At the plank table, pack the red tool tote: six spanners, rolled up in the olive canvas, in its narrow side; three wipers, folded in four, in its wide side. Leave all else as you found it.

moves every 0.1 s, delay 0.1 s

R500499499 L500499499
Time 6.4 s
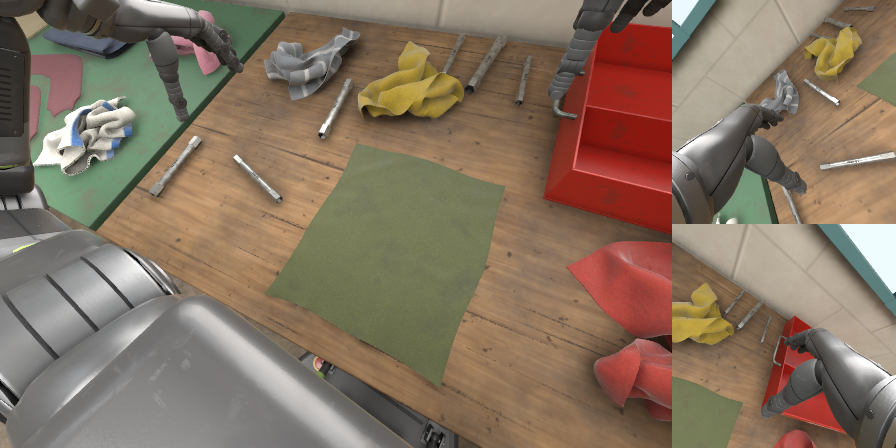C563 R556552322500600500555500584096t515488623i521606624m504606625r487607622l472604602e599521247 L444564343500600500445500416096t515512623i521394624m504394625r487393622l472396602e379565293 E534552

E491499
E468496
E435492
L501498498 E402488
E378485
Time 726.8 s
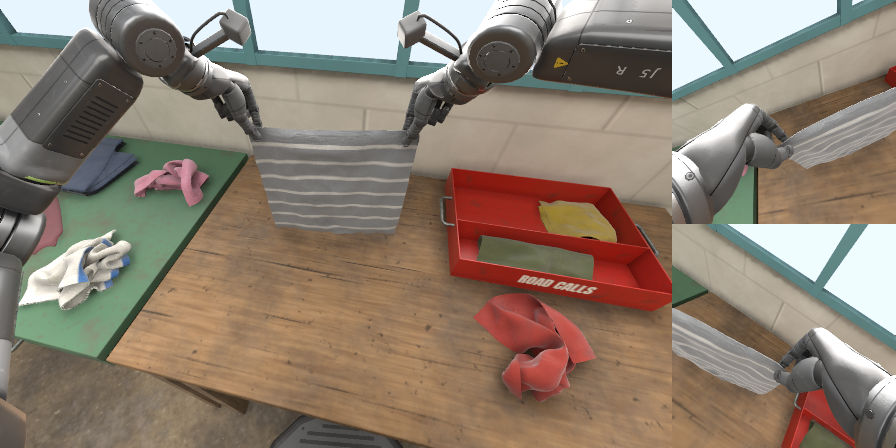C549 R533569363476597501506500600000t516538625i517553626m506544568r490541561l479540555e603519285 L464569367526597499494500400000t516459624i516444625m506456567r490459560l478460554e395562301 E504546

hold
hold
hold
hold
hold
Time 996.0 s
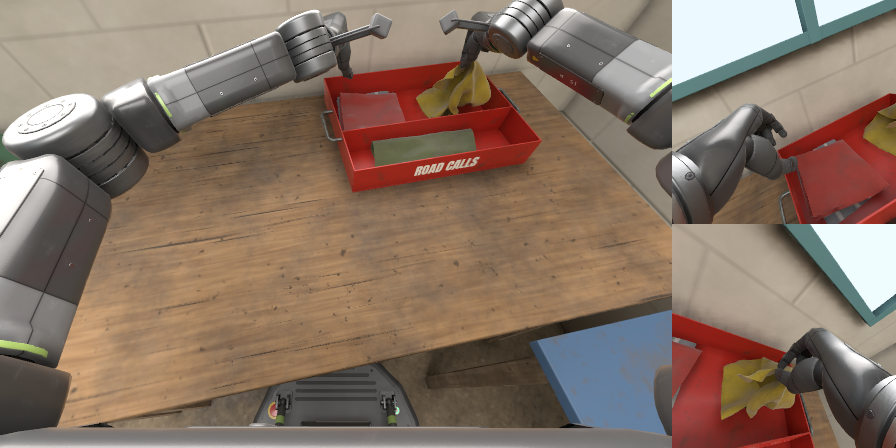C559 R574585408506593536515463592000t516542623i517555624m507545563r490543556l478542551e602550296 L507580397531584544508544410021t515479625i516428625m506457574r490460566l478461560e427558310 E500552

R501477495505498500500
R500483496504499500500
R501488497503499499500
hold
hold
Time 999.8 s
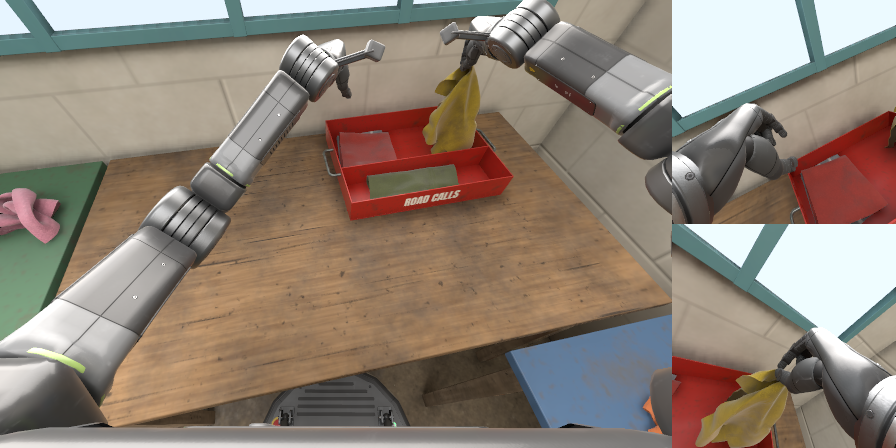C555 R575577416506589545512455588000t516542623i517555624m507545563r490543556l478542551e602550300 L507582406531584544508544410021t515479625i516428625m506457574r490460566l478461560e445585308 E500552

hold
hold
hold
hold
hold
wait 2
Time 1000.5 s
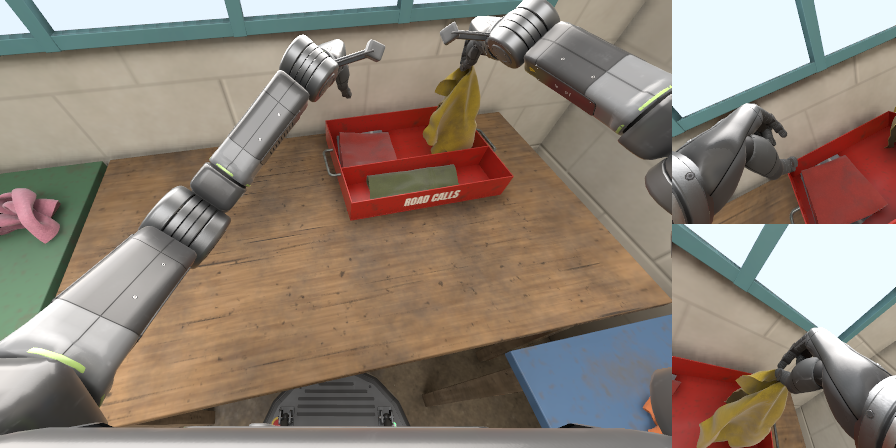C555 R575577416506589545512455588000t516542623i517555624m507545563r490543556l478542551e602550300 L507582406532584544508544410021t515479625i516428625m506457574r490460566l478461560e445585308 E500552

hold
hold
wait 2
R499494498 L496497495
R499489498501500500500 L493495491
R500481497503499500500 L488492485501501499500
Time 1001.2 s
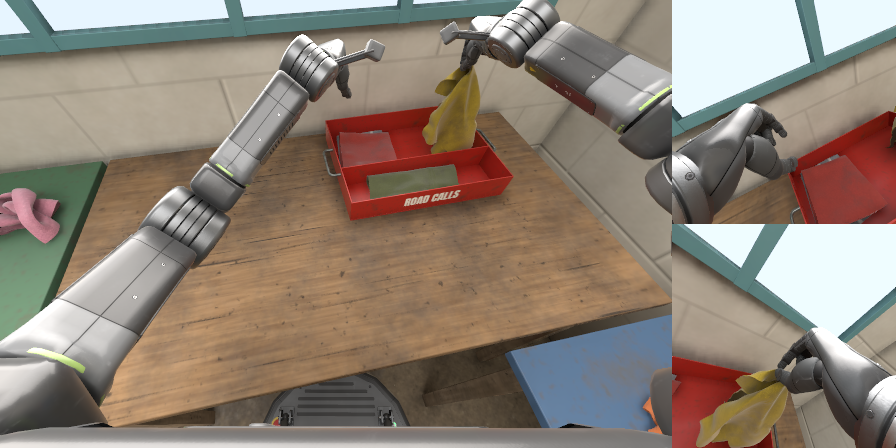C555 R575576416506589545512455588000t516542623i517555624m507545563r490543556l478542551e602550300 L507582405532584544508544410021t515479625i516428625m506457574r490460566l478461560e444585308 E500552

R500475496505498501500 L484489480501501498500
R501469496506498501500 L479486475501501498500e474508494
R501465496506498501500 L477485471501502498500e469506494
R501462495506498501500 L476486470501502498500e469507492
R500463494506497501500 L475486470501502498500
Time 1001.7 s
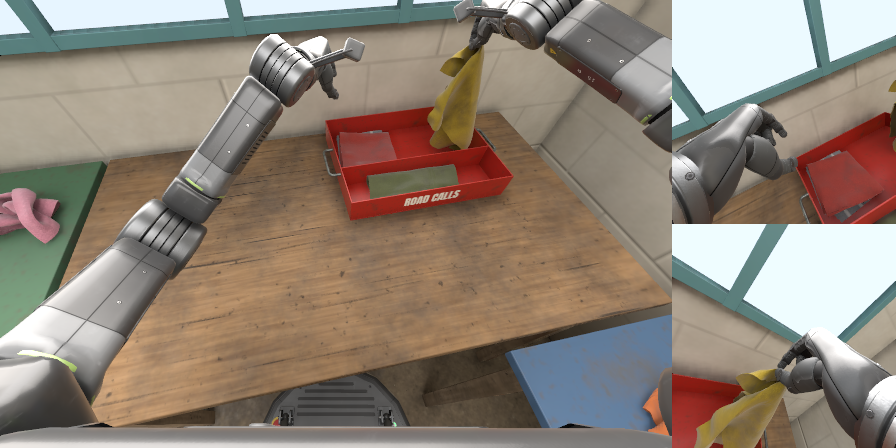C555 R575563415504585552511448585000t516542623i517555624m507545563r490543556l478542551e605547298 L499576395535582545507546411021t515479625i516428625m506457574r490460566l478461560e433589305 E500552

R501463494506497501500 L474485472501502498500
R499463493506498501500 L472485475501503497500
R497464491505498501500 L470485478501504496500
R497465490505497501500 L466486481501504496500
R497464489505497501500 L464485483501504496500
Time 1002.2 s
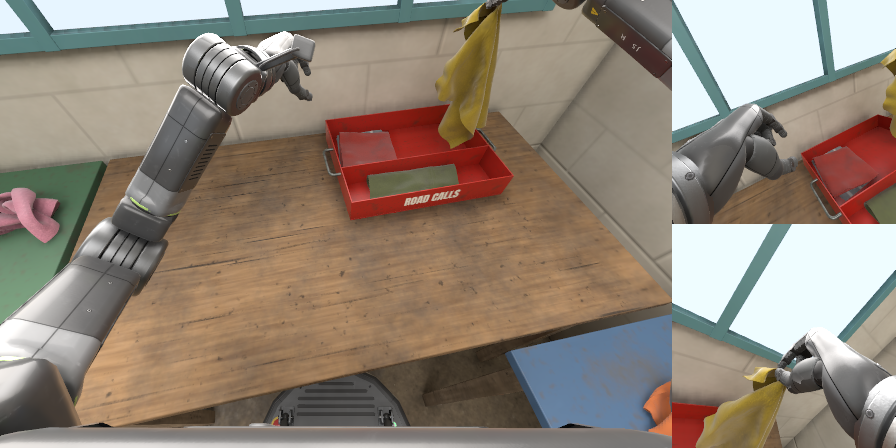C555 R575545412500580561508440579000t516542623i517555624m507545563r490543556l478542551e608541295 L485569382541579545505547412021t515479625i516428625m506457574r490460566l478461560e418593300 E500552

R495464489504497501500 L464486483501504496500
R493467488503498502500 L465485483501504496500
R490472486503497502500 L465486484501505495500e468495481
R484479484503497501500 L466486485501505495500
R479485482502497501500 L466486485501504496500
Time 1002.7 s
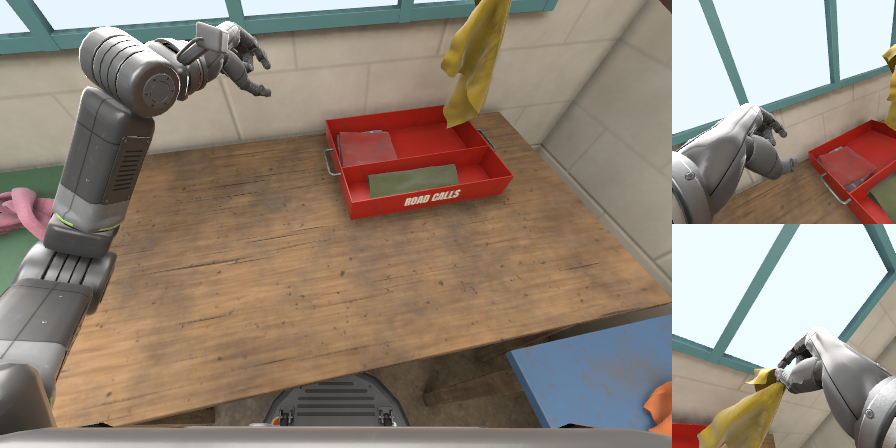C555 R572528407494575566506434575000t516542623i517555624m507545563r490543556l478542551e610537292 L468562373550575543503549413021t515479625i516428625m506457574r490460566l478461560e402592291 E500552

R474490480500497502500 L470488486501504496500
R472493479500496502500 L475490488501503497500
R471495479500496501500 L483492491501502498500
R471495479500496501500 L489495494500501499500
R472495479500497502500 L495497497500501499500
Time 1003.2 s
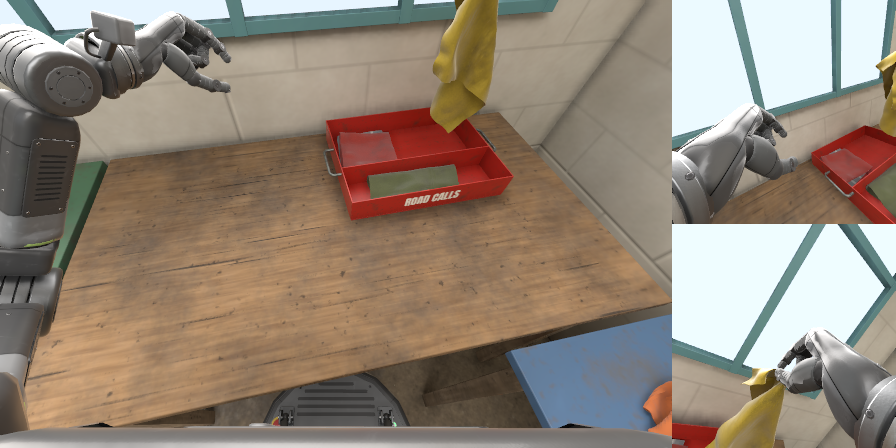C555 R559523397489574567503433574000t516542623i517555624m507545563r490543556l478542551e611535291 L454557367557571541501550413021t515479625i516428625m506457574r490460566l478461560e391591283 E500552

R472496479500497502500
R471496480500497501500
R470496480500497501500
R471498481
R472498482500499501500
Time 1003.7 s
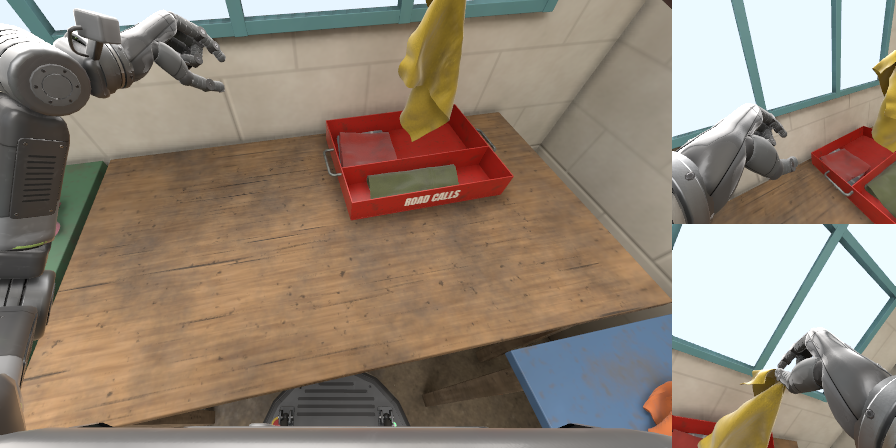C555 R543521387483573566501433574000t516542623i517555624m507545563r490543556l478542551e609534293 L453556367558571541500550413021t515479625i516428625m506457574r490460566l478461560e390590282 E500552

R471498482
R470498482499499501500
R470499482
R471499481
R472499482
